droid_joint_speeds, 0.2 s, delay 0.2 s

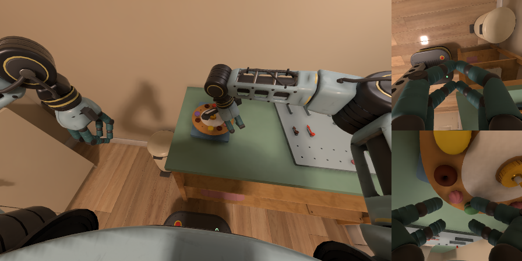R joints 101 19 -102 93 85 -98 49, 488 -99 48, 15 -36 -92, 92 39 0, 34, tips 19 -25 109, 19 25 110, -19 24 109, -19 -24 110. L joints 112 90 -91 134 -75 104 36, 323 317 126, 0 -1 -100, 98 -17 1, 0, tips 18 5 130, 19 -8 130, -19 -8 130, -19 6 130. Torso joints 564. Base. Camera 127 9 456, 60 6 -80, 11 -99 0

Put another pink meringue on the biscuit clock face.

[0.07, 0.17, 0.03, 0.16, 0.03, -0.05, -0.02, 0.69, 0.000, 0.000, 0.000, 0.000, 0.000, 0.000, 0.000, 0.000, 0.000, 0.000, 0.000, 0.000, 0.00, 0.00, 0.00, 0.00, 0.00, 0.00, 0.00, 1.00, 0.000, 0.000, 0.000, 0.000, 0.000, 0.000, 0.000, 0.000, 0.000, 0.000, 0.000, 0.000, 0.000, 0.000, 0.000, 0.00]
